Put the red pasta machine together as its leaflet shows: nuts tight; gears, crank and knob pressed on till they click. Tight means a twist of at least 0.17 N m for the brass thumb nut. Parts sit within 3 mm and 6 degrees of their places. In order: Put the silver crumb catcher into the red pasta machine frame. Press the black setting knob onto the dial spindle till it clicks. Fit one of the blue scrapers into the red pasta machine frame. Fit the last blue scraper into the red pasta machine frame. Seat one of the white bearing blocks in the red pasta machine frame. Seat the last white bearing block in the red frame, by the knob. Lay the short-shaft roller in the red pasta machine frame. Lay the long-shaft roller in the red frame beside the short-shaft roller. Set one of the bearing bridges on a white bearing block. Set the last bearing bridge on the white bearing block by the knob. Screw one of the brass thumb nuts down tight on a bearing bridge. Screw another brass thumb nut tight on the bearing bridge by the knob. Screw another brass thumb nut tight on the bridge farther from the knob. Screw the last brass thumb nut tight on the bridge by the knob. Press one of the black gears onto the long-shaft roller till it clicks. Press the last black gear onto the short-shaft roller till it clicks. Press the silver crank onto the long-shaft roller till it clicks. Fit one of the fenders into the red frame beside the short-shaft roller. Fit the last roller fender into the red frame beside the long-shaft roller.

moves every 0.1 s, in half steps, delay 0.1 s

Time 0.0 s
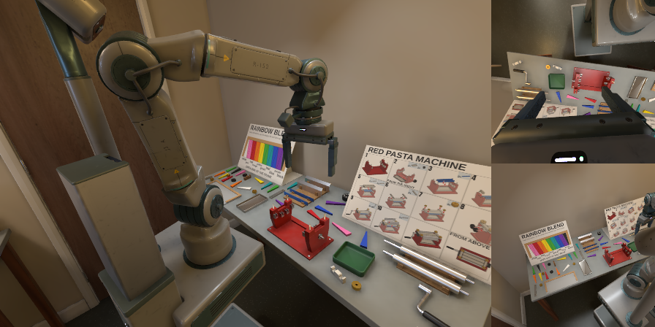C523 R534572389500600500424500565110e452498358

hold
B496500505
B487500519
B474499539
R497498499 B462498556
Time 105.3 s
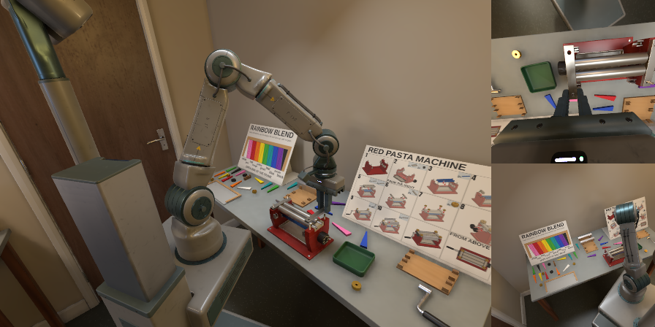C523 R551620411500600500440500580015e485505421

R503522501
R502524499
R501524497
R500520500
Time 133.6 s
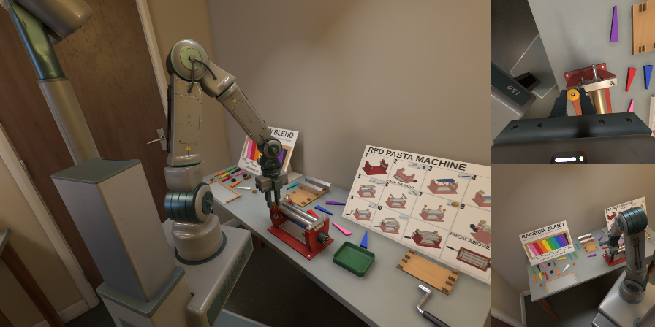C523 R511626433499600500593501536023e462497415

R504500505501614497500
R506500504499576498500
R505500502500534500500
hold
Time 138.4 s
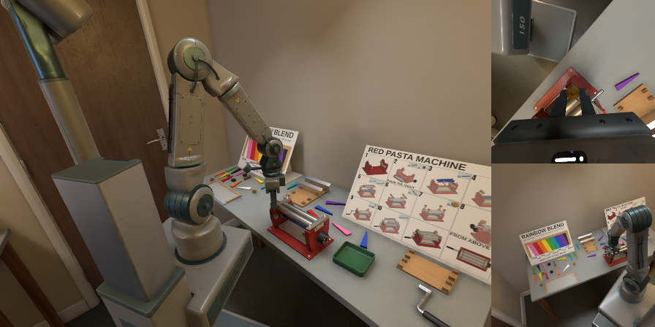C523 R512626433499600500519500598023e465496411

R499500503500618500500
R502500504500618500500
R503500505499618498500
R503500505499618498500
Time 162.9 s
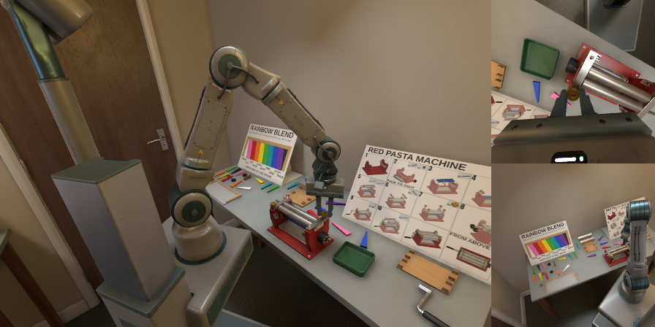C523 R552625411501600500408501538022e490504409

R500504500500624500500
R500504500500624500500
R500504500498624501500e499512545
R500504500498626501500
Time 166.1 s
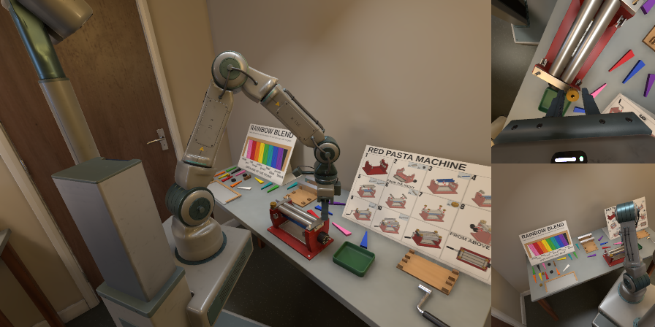C523 R552626411499600499517501598033e489506419

R500500500500374500500
R500500500500372500500
R500500500500372500500
R499500498500374500500
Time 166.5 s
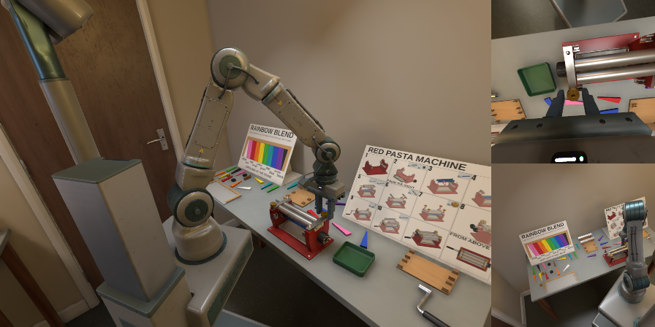C523 R552626411500600499434501575033e490504412

R500500500501374502500
R500500500501372502500
R500500500500372500500
R500500500502374499500
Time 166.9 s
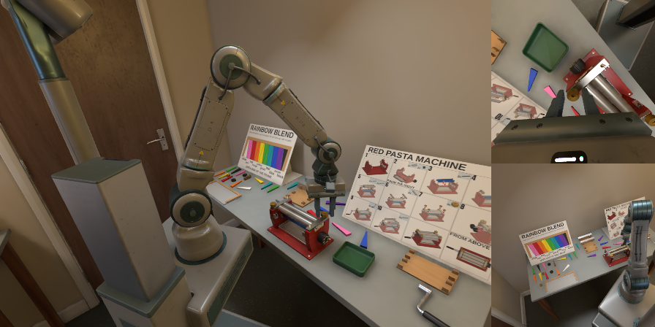C523 R552626411500600500400500495033e491504405

R500500500502374499500
R500500500500372500500
R500500500500380500467
R500500500500424500500
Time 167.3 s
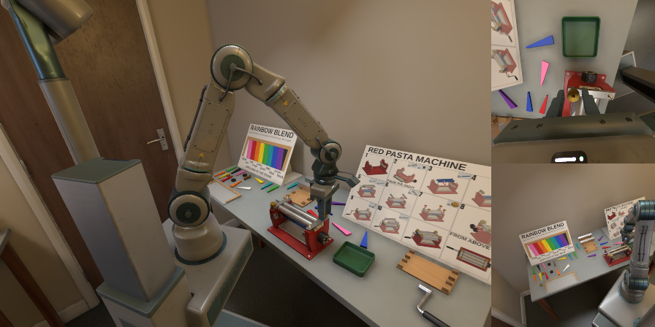C523 R552626411501600501433501426033e492503399

R500500500500480500500
R500500500500546500500
R500500500500596500500
R500500500500622500500
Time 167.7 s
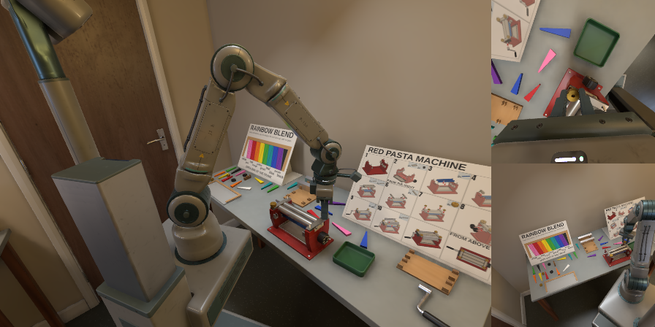C523 R552626411500600501460501408022e492503397

R500500500500628500500
R500500500500628500500e494500538
R500500500498628501500
R500500500498628501500
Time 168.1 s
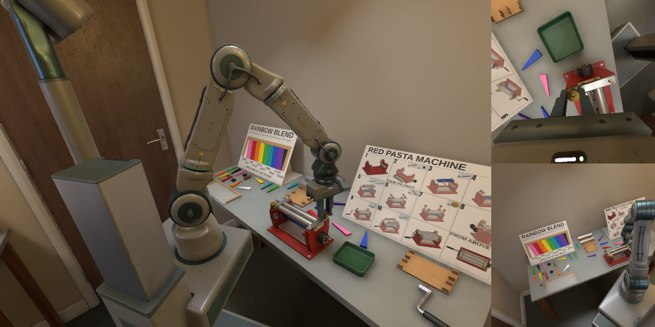C523 R552626411501600500408501461022e491504404

R500498500498626501500
R500498500500626500500
R500498500499628498500
R500498500497628499500
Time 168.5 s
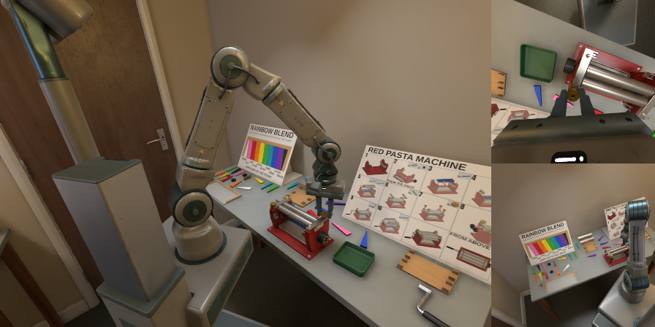C523 R552626411500600500418500557022e490504410

R500498500498626501500
R500498500500626500500
R500498500500628500500
R500498500500628500500
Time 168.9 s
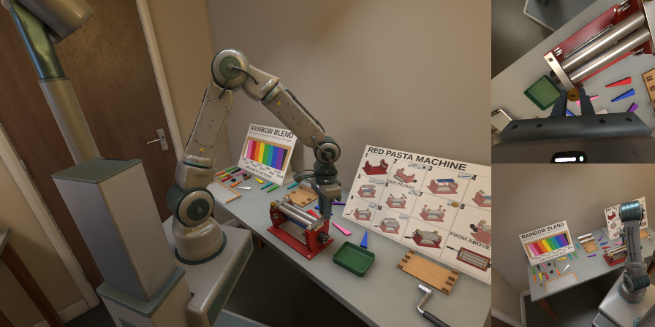C523 R552626411500600500494500600022e489506417

R500498500498626501500
R500498500498626501500
R500498500498628501500
R500498500498628501500e494522554
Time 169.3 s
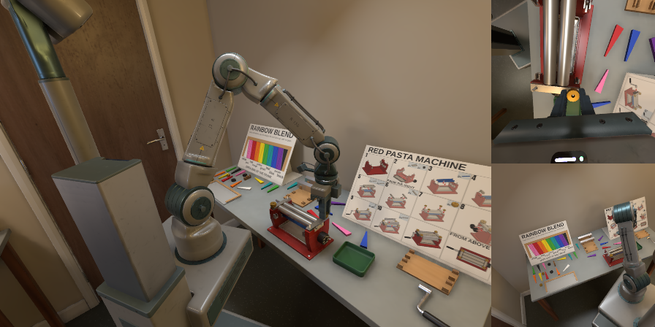C523 R552626411499600500574500567022e489508425

R500498500498626501500
R501498502498626501500
R501498502498628501500
R501498502498628501500
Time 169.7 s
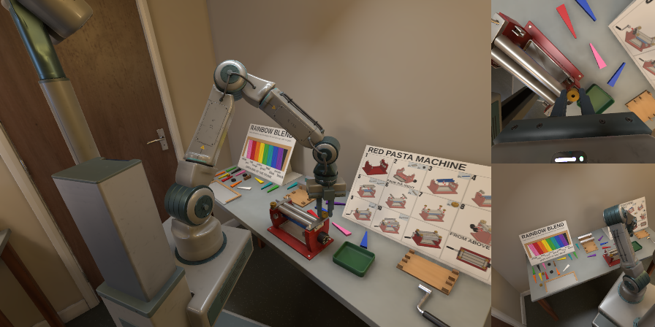C523 R552626411499600501599501484022e488513435

R501498502500618500500
R499498503499576498500
R499498503499532498500
hold
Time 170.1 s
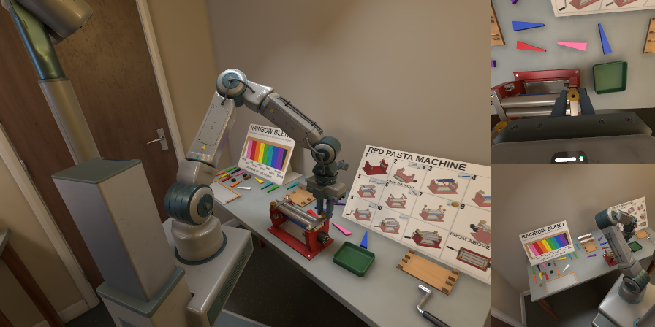C523 R552626410500600501562501422022e488518444

hold
R499498503501448502511
R499498503501398502500
R499500498500372500500e503468450
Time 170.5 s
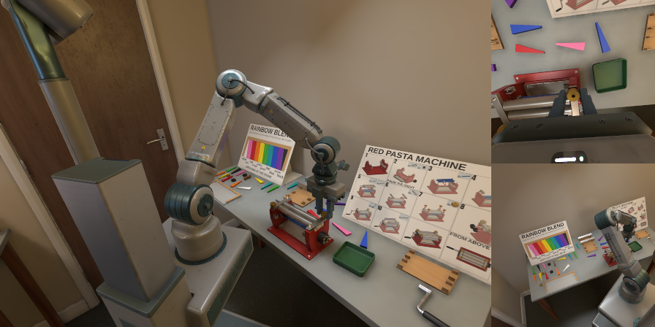C523 R552626411500600500566501424033e488518444

R500500496502372499500
R499500498500372500500
R499500498500374500500
R500500500500374500500
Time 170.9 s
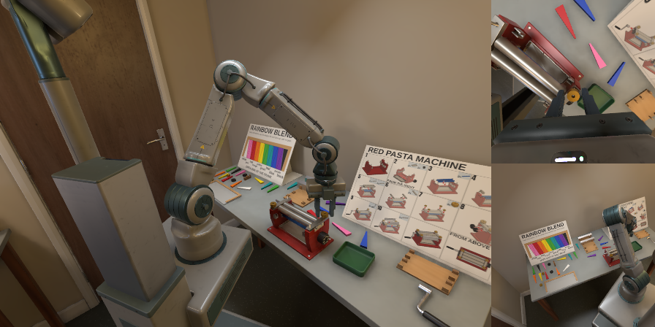C523 R552626411499600500600501505033e488511433

R500500500500372500500
R502498499501372502500
R500500500501374502500
R500500500500374500500
